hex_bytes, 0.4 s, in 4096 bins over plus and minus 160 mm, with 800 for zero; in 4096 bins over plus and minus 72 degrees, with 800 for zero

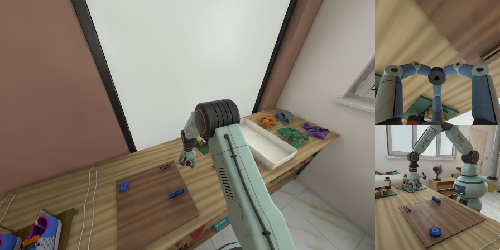R 4 698 528, 0 100 0, -66 0 75, 28, tips 0 -22 132, 19 10 132, -19 10 131. Base. Camera 780, 0 58 81, 100 0 0

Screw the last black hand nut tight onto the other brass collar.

4C24AE662800803654E84800800800800800800800800800800800800
